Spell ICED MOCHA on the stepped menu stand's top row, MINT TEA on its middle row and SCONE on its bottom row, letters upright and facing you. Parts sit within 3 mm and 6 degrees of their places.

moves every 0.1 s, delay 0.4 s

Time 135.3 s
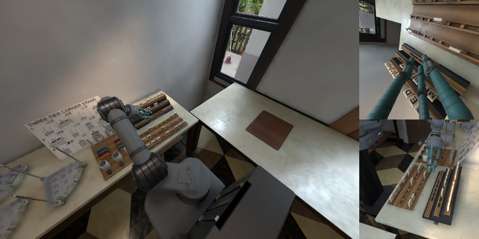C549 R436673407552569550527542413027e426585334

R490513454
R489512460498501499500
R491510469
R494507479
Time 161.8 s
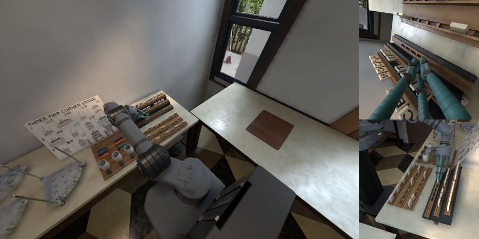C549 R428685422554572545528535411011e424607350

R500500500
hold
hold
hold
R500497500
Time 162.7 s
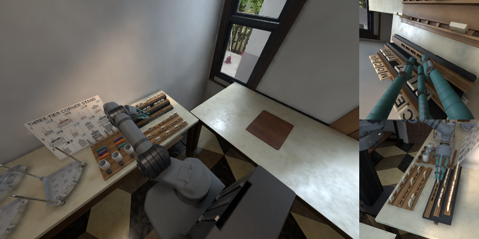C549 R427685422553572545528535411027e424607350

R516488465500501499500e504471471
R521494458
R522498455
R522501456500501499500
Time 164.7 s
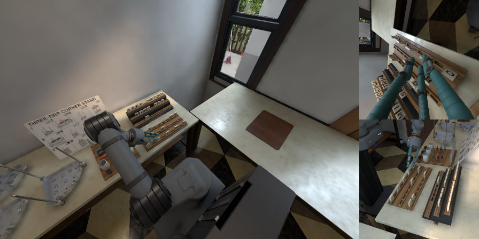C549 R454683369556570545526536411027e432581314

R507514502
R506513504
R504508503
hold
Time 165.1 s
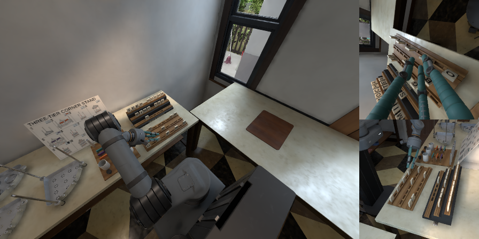C549 R455685369556570545526536410027e432583315

hold
R500500499500500500482
hold
hold
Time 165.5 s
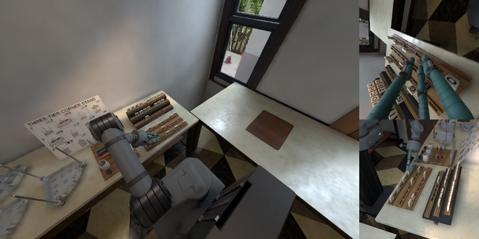C549 R456689370556570545526536411027e432586317

hold
hold
hold
R500499500500500500497
R500494500
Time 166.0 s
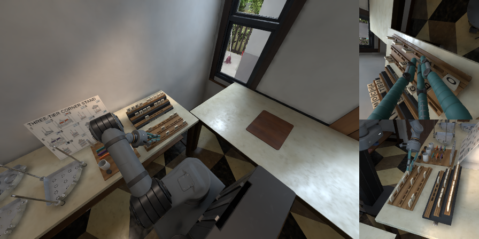C549 R457688370556569545526536411012e432586317

R499487502
R497482510499500501500
R495481521
R491483534498500502500
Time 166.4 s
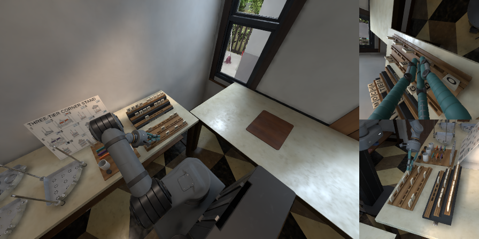C549 R457688370556569545526536411011e432585316

R487485542498499502500
R486488547498499502500
R486491547499499502500
R485493547499499503500
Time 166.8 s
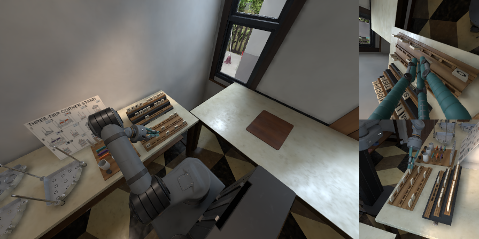C549 R454680379555571544526535410011e434580320

R484495547499499503500
R484497548499499503500
R483499547499499502500
R482501545499499502500e498524530
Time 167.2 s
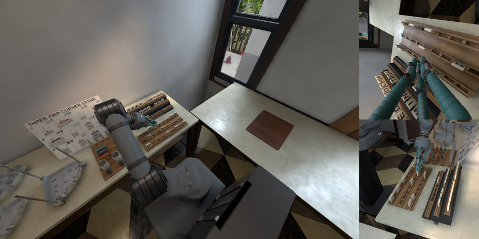C549 R448676398552574542526533409011e433581333

R482504541499499503500
R484508530
R488511520500498502500
R492511510
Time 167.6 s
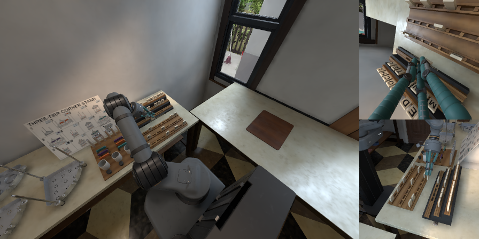C549 R440675418550577540525531408011e432589347

R497508503
R499504500
hold
hold
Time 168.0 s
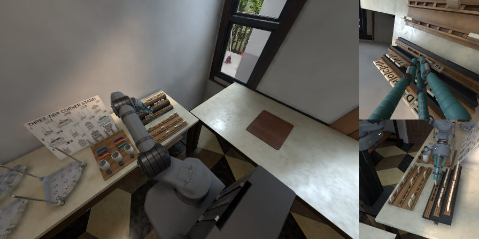C549 R435679428548578539525531408011e432598355

R500501500
R500503500
R500505501
R500506501
R500506501
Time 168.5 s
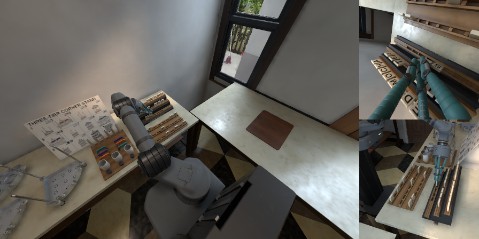C549 R435680428547578540526531409011e432598355

R500504501
R501502501
R501502501500500499500
R500503500502500498500
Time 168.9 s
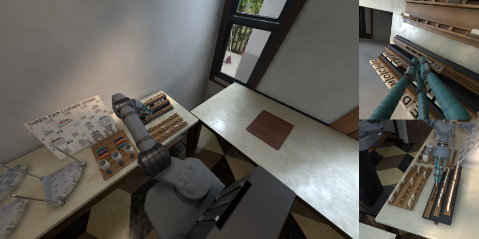C549 R435682428547578540526531409011e432600356

R498504499503500496500
R498504498504500496500
R498504498503500496500
R498503498503500497500
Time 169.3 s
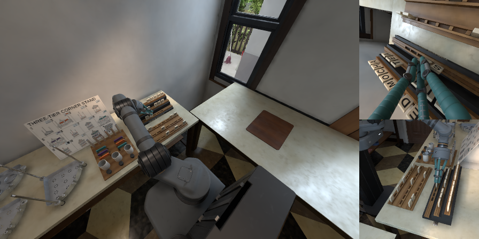C549 R435683429548578540526531409011e431602356

R498502499502500498500
hold
hold
hold
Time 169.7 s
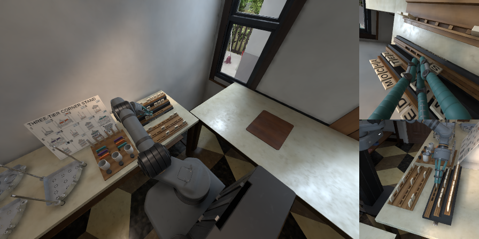C549 R435685428552573544528534410011e428606354

R500500500500500500515
hold
hold
hold
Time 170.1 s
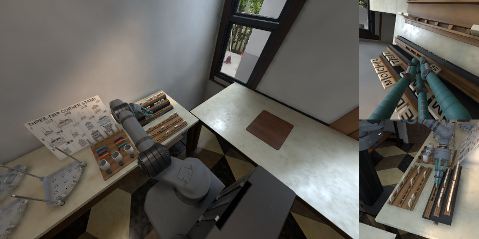C549 R434685428554571545528535411011e428607354

hold
R500500500
R500497500
R500491500
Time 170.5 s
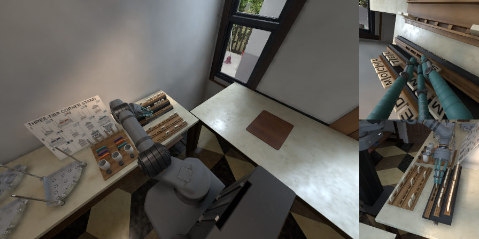C549 R434685428554571545528535411026e428607354

R501484495
R502481486
R502481474
R503486460500501499500e496472470
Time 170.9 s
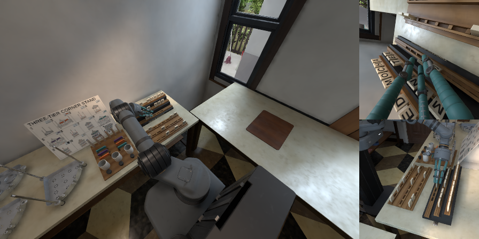C549 R434684428553571545528535411026e428605354

R503491451e496475463
R502496448
R503500447500502499500
R503503448
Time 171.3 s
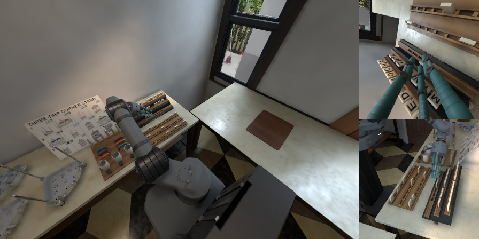C549 R435676417553571545528536411026e427594345

R502504449
R502505448500502499500
R502507448
R501508449
